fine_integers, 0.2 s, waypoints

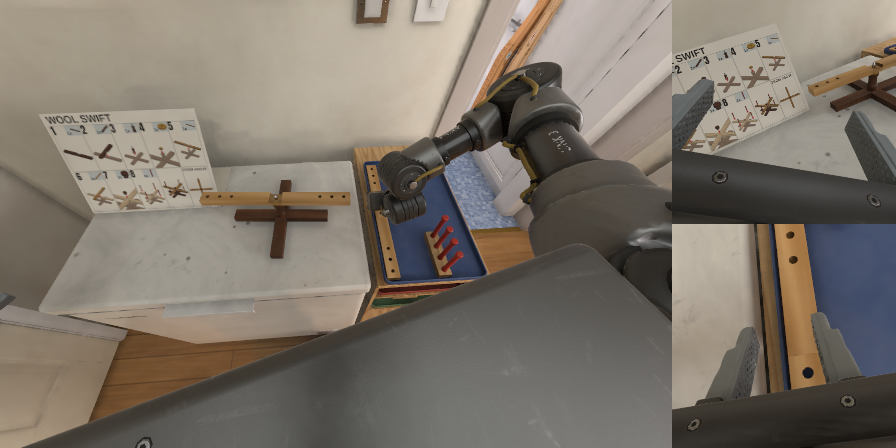R 515 -297 930, 70 -13 -70, -20 -98 -1, 45. L 410 480 1145, 77 -63 -8, -61 -68 -41, 110. Base. Head -19 57. Camera 117 -23 1487, 52 -18 -84, -32 -95 0
51508,-29714,92958,28204,-2904,11874,4459,41040,47953,114476,18583,-11501,19969,11000,0,0,0,-3273,9937

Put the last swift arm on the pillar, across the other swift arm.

51521,-30932,90735,27780,-3670,11803,4459,41020,47996,114416,18573,-11500,19972,11000,1,-1,1,-3241,9932
